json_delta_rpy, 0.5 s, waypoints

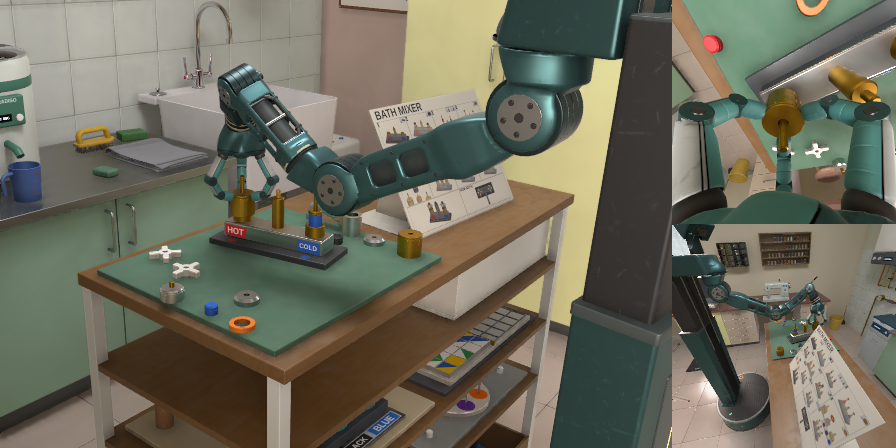R 658 42 99, 0 0 -100, -78 63 0, 41, tips 0 -30 137, 25 14 135, -23 13 135. Base. Camera -417 900 568, 65 -68 -35, -71 -70 4

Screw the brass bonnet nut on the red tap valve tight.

{"arm": {"position": {"x": -0.3, "y": -0.4, "z": 0.0}, "rotation": {"roll": 0.1, "pitch": -0.5, "yaw": -53.2}, "grip": 0.17, "thumb": {"thumb_x": 0.0, "thumb_y": 5.0, "thumb_z": -1.9}, "index": {"index_x": -8.1, "index_y": -4.1, "index_z": -3.0}, "middle": {"middle_x": 6.9, "middle_y": -4.0, "middle_z": -2.9}}}
